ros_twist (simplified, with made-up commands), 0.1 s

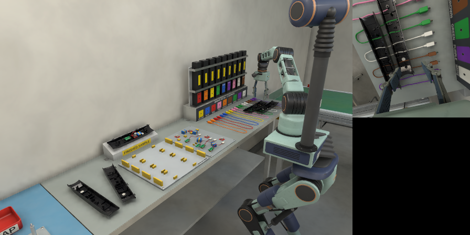R 436 -515 868, 0 1 -100, 100 -2 0, 68. Base. Camera -336 1256 1448, 63 -69 -37, -75 -66 -3

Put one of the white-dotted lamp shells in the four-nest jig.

twist: {linear: {x: -0.024, y: 0.110, z: -0.010}, angular: {x: 0.00, y: 0.00, z: -0.04}}
gripper: {position: 0.068}
cmd_vel: {linear: {x: 0.000, y: 0.000}, angular: {z: 0.00}}
